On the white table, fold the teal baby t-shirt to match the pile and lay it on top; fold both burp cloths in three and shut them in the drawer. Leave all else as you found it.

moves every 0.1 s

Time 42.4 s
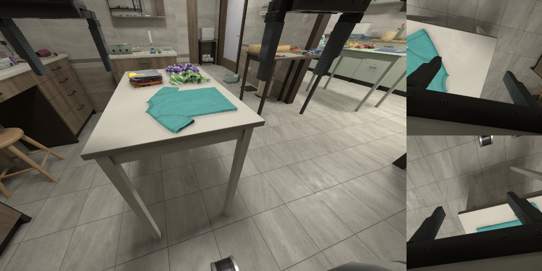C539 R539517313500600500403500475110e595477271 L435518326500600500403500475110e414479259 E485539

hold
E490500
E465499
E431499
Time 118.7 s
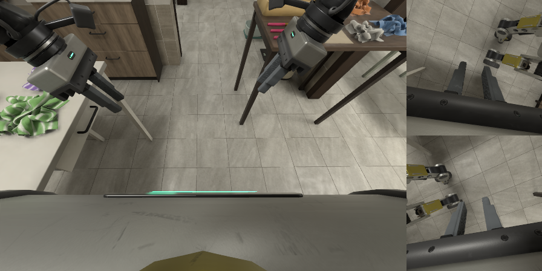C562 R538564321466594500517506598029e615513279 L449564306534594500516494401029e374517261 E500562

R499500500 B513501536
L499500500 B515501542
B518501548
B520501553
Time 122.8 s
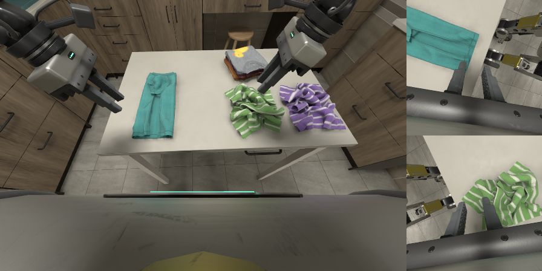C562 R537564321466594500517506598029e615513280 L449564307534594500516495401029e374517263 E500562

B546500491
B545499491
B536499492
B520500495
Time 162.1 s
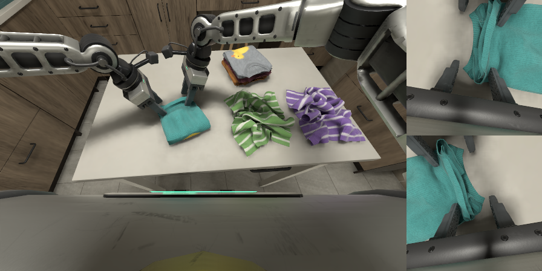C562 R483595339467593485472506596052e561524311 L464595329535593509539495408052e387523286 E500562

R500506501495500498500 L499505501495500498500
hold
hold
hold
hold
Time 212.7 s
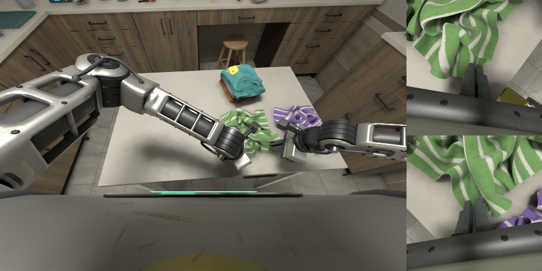C562 R565621301478594525533483593007e628531252 L532622293533593517545500411002e450548308 E500562

R500490500498494501500 L499489502501500502500e504489503
R499486500498492502495 L499485502501500503500
R498484500498492502500 L498484502502500503500
R498484501497492502500 L497484503502500503500
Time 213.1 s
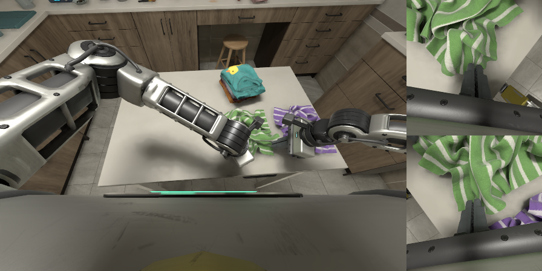C562 R565615301473594519523487596002e628530249 L531615295529594519545505411002e451543309 E500562

R498483501497492502500 L497484503502500503500
R499483501497493501500 L497483503502500503500
R499483501498493501500 L497482504502500503500
R499482502 L495482504501502502500
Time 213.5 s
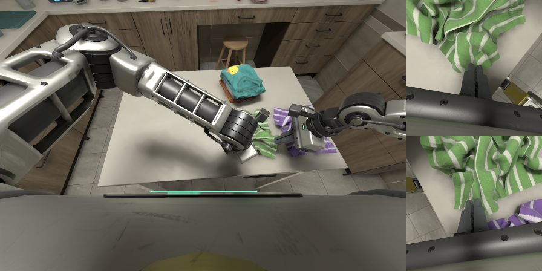C562 R564608302470594513513490599002e628528248 L530608296525594522545508411002e452538310 E500562

R499481503501498499500 L495480505501504502500
R498479504 L493479506501505502500
R497478505501500498500 L491479507501505502500
R497478506501500498500 L490478508501504502500
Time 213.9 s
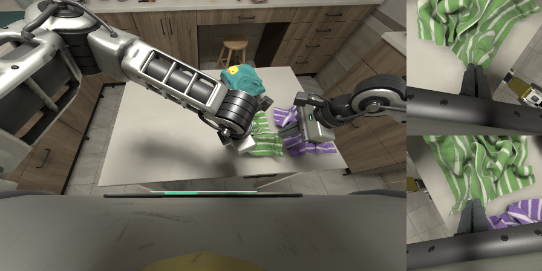C562 R563598304472595514512488599002e629527247 L526598299524595521537511408002e448531312 E500562

R496478506501500498500 L489477509501505502500e489478502
R495477506502499498500e500499503 L488477510501505503500e486478500
R494476507e499494507 L487476510501505502500
R494476508501500498500e498492510 L485476510501505502500
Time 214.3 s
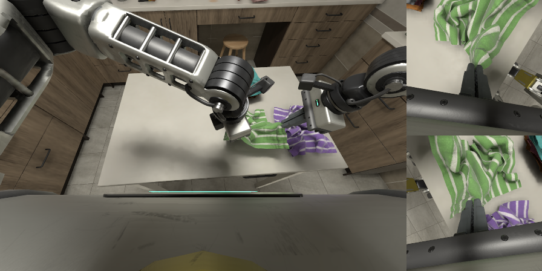C562 R561587307474595516511486598002e628526249 L521587303523595521530514406002e441522312 E500562

R493477508501500498500e497492511 L485477510501505502500
R493477508502499498500e497493511 L484478510501505503500
R493477508e496492511 L484477511502505503500
R492479507501499499500 L484478510501505502500
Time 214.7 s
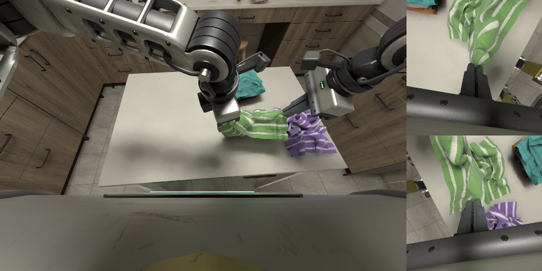C562 R559578310476595518510484598002e627522254 L515578307521595521523516404002e433515311 E500562

R492479508502499498500 L484479510501505502500
R491480509502499498500 L483480510502504502500
R490481509503498499500 L483481510503503501500
R487481509503497500500 L483481510503502501500
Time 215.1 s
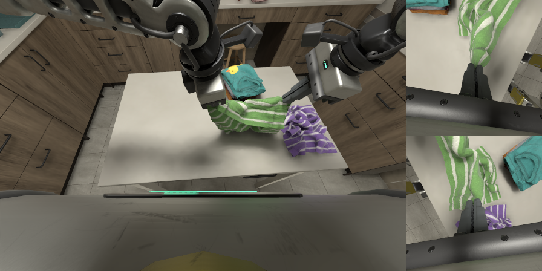C562 R554568314478595521507480598002e625518260 L506568312521595523516520403002e425510308 E500562

R486481509503497500500 L481481510503502501500
R484481509504498499500 L480482510503502501500
R482482509504498499500 L479482510503503501500
R480482510503497499500 L478482510503503502500
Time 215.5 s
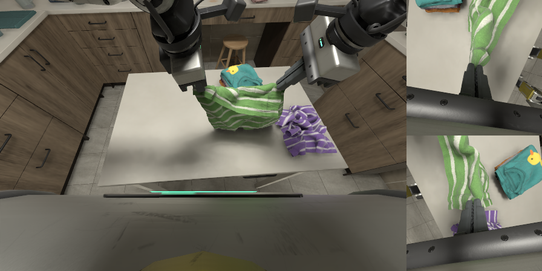C562 R548560318478594525503475597002e622514268 L498560316520594526513524404002e415507304 E500562

R479482511503497500500 L477483510503502502500
R478483511503498500500 L477483510504502501500
R476483510504498500500 L476483510503502501500
R475483511504497499500 L475483510503502501500
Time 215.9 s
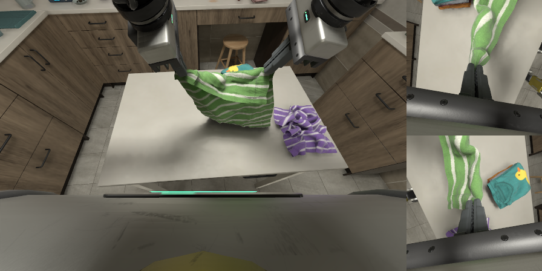C562 R536552323478593529499470595002e615508277 L487551321519593531509530405002e406505298 E500562

R475484512503497499500e481483519 L474484510503503501500
R474485511503498500500 L473485510503503501500
R475485510504498500500 L475485510503502501500
R485491507 L485491506502501501500
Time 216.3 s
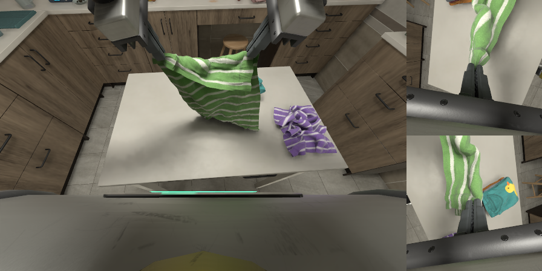C562 R526545328478592533495466594002e607502285 L476545325520592534505534406002e396505291 E500562

R495497503
hold
hold
hold
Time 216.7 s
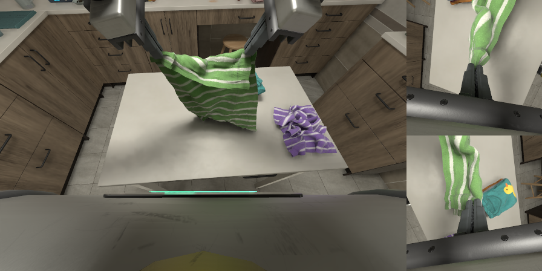C562 R525545328477592533496465594002e605501286 L475545326519592534505534406002e395505291 E500562

hold
L500500500
hold
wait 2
R496498502501500500500 L495491502502500500500
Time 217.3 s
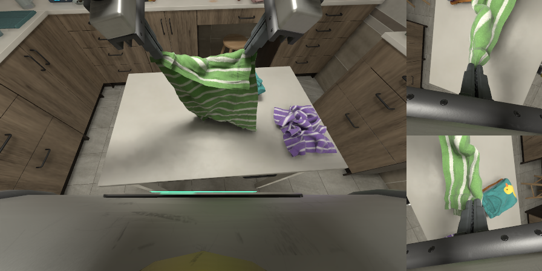C562 R525545328478592533496465594002e605501286 L475545326519592534505534406002e395505291 E500562

R492496504503500500500 L490483504503500500500
R489494505503500500500 L488480506503500500500
R490494507503500500500 L489481508503500500500e496492492
R491495510503500500500 L490482509503500501500
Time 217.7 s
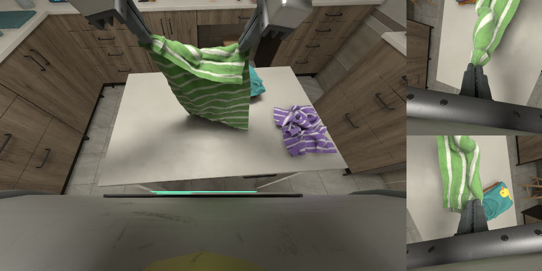C562 R522543330478591536496462593002e602499289 L471538328519591538505538408002e393503287 E500562

R491496510503499500500 L490483510503500501500
R491496511503500500500 L490485512503500500500
R491496512504500500500 L490486513503500500500
R491496514504500500500 L490487513504500500500
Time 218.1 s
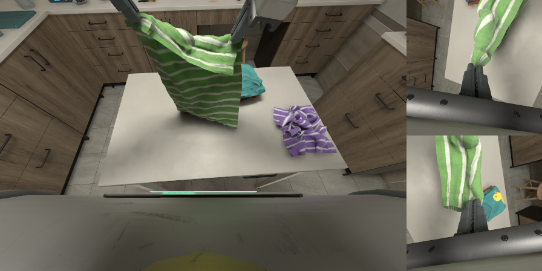C562 R518541335478589540496458591002e598498291 L467531332519589542505542409002e391502285 E500562

R491497514503500501500 L491489513504500500500
R492498515503500501500 L491493514503500500500
R493499515503500500500 L492495516503500501500
R493500516503500500500 L492497517503500501500
